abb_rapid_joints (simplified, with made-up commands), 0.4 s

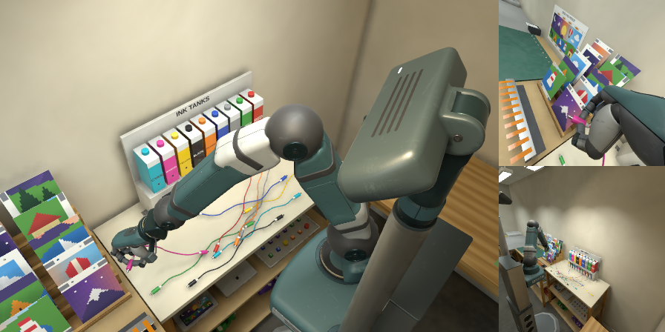R joints -40 21 121 0 19, 453 359 269, -8 19 -98, 91 41 0, 2, tips 16 34 107, 18 55 109, 7 46 62. Torso joints 788. Base. Camera -111 531 1197, 46 -50 -74, -73 -68 1
MoveAbsJ [-39.7,21.0,120.6,-0.3,19.3], v10, fine, tool0;
g_MoveTo 1.6;
Set_thumb [15.6,33.7,106.5];
Set_index [18.5,55.1,109.0];
Set_middle [6.7,45.5,62.0];
Set_torso [787.9];
Set_base [0.0,0.0,0.0];

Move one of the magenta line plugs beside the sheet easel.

MoveAbsJ [-39.4,20.8,120.9,-0.3,19.3], v10, fine, tool0;
g_MoveTo 0.0;
Set_thumb [15.5,36.8,103.5];
Set_index [20.0,46.9,104.4];
Set_middle [6.8,45.6,62.4];
